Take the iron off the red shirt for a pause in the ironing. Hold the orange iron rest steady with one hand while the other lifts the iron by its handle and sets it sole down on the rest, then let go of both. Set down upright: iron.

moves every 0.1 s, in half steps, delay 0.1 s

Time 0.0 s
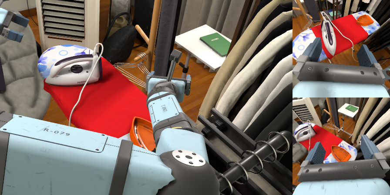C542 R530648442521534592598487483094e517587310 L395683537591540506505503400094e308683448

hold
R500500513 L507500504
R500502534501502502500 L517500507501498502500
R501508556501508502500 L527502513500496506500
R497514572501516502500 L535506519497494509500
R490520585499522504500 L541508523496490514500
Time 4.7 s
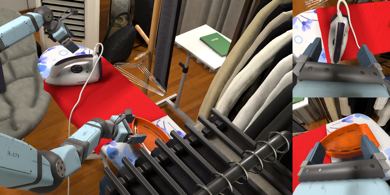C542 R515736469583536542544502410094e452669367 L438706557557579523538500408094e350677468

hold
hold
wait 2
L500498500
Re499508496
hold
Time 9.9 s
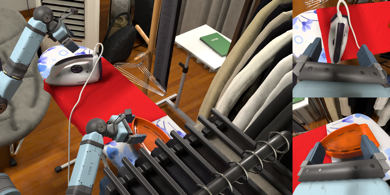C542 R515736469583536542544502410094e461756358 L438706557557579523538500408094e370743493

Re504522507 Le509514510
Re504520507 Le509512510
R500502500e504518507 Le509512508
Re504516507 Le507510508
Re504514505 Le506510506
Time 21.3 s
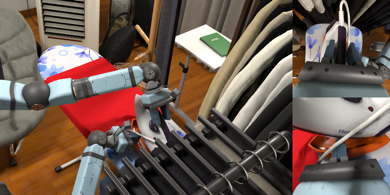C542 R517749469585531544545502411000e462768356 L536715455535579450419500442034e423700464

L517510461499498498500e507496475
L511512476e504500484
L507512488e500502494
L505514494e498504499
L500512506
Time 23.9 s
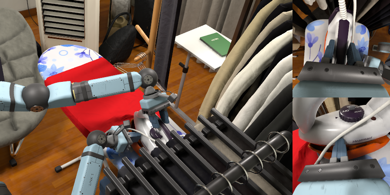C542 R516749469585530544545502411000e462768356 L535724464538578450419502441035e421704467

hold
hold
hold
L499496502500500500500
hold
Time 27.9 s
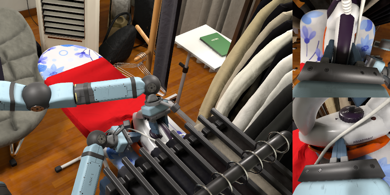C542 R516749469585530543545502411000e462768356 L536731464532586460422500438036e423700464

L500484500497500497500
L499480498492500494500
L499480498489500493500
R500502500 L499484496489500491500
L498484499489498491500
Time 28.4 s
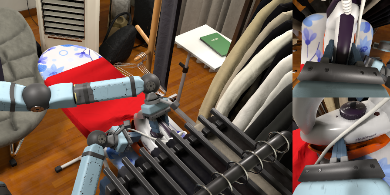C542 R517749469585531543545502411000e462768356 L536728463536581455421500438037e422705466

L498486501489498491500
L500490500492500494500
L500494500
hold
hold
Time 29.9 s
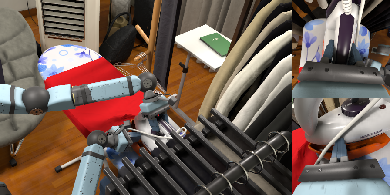C542 R517749469585531543545502411000e462768356 L536727463539577451422500438036e421708466

L498508499
L499510498
L499510498
L498508499
L498506501
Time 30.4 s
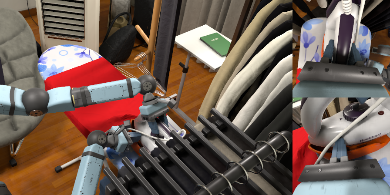C542 R517749469585531543545502411000e462768356 L536731463540577450422500438036e420710466

L498502501
L500504500
hold
hold
hold
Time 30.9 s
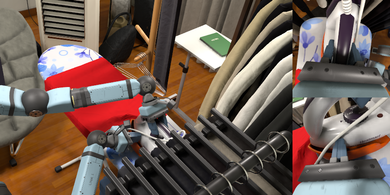C542 R517749469585531543545502411000e462768356 L536731463540577450422500438036e420710466

L501496502500500500500
hold
hold
L498496501
hold
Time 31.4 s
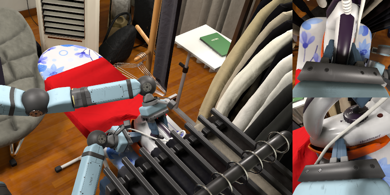C542 R517749469585531543545502411000e462768356 L536731463539577450422500438036e420710466

hold
hold
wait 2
L500500500500500500526
hold
hold
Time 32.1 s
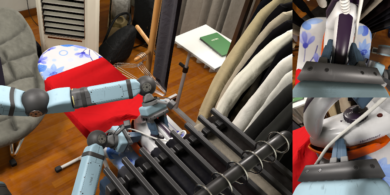C542 R517749469585531543545502411000e462768356 L536731463540577450422500438062e420710466

hold
R498498499499500502500 L499494502500500500510
R492490494497498505500 L494478506
R479480486495494506500 L485456511500500500521
R466474473494494508500 L474434516
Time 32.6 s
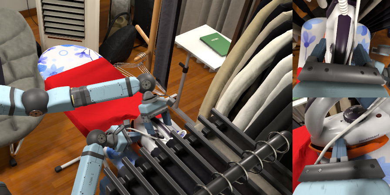C542 R514747467583534545547501412000e462768355 L534726464540577450422500438092e419710467

R458474467494494508512 L465426521500496500500
R456476465496494507500 L460432525497488497500e474532537
R456478465496494507540 L457444524494480494500e465544544
R456480465495494506540 L456454520491476492500e464552532
R453478464495494506540 L453460518491474490500
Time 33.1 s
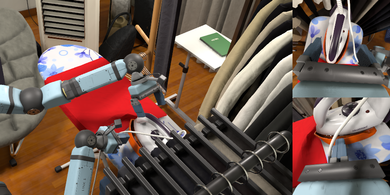C542 R502740458577542548552501415000e460771349 L523708470550573454431501427093e412720477

R453478464495496506540 L448464520491472490500
R459478469495496506540 L446468523491478492500
R465482475495496506540e488506495 L450476520494486495500
R478488482497496503540 L464486513
R489494493498498501540 L485496505
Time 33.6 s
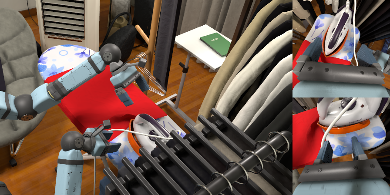C542 R492735450573547549556500417072e458773346 L509700476562567460445500416093e404732480

R499498498500500500522 L498502501500500500500
hold
R500500500
L500498500
hold
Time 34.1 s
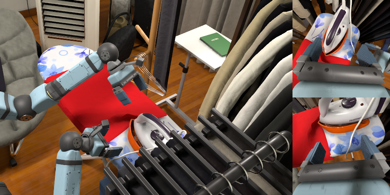C542 R492735450573547549556500417094e458773346 L509700476562567460445500416093e404732480

hold
hold
hold
hold
hold
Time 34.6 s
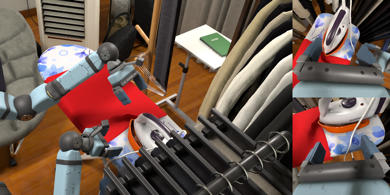C542 R492735450573547549556500417094e458773346 L509700476562567460445500416093e404732480

hold
hold
hold
hold
hold
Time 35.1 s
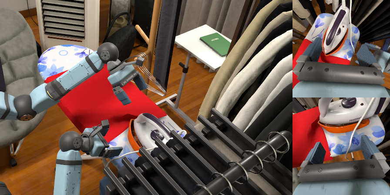C542 R492735450573547549556500417094e458773346 L509700476562567460445500416093e404732480

hold
hold
hold
hold
hold
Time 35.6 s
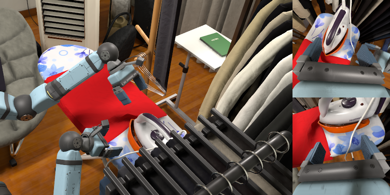C542 R492735450573547549556500417094e458773346 L509700476562567460445500416093e404732480

hold
hold
hold
hold
hold
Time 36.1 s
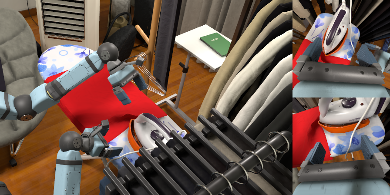C542 R492735450573547549556500417094e458773346 L509700476562567460445500416093e404732480

done
